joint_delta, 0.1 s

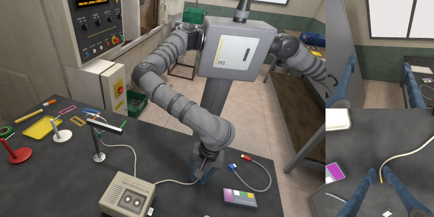R joints 78 30 -87 82 -133 104 34, 594 -157 18, 0 0 -100, -26 -97 0, 20. L joints 6 63 66 125 -128 105 -35, 394 526 502, 98 -11 -19, -15 -97 -18, 124. Camera 954 -309 612, -79 -1 -62, -8 99 7

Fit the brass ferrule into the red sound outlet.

R491499500498495490505500 L500500499499500499500500
